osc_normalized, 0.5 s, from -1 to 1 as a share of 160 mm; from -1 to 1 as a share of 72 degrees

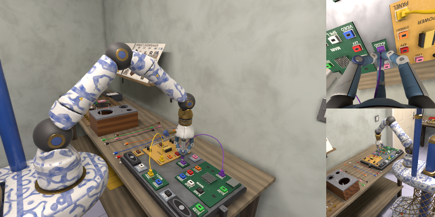R 551 -100 111, 1 0 -100, 73 68 0, 2, tips 0 -9 147, 9 5 147, -6 4 146. Base. Camera 17 -637 588, 57 75 -33, 80 -60 2

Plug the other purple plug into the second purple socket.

[0.038, -0.083, -0.056, 0.240, 0.067, 0.003, 1.00, 0.000, 0.000, 0.000, 0.000, 0.000, 0.000, 0.000, 0.000, 0.000, 0.000, 0.000, 0.000]
